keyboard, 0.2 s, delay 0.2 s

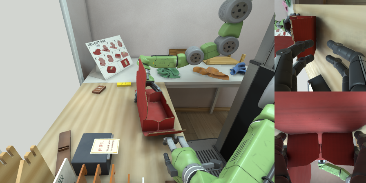R 65 451 674, 10 62 -78, 99 -1 12, 126, tips 18 -78 145, 18 78 145, -18 79 144, -18 -79 144. L 112 413 305, -11 51 85, 6 86 -51, 26, tips 19 21 146, 18 -21 146, -18 -21 146, -18 21 147. Base. Camera 1258, 0 51 86, 100 1 0

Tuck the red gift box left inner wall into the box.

R> middle 0 -1 0 ring 0 1 1 L> a3 r6 w36 i3 x1
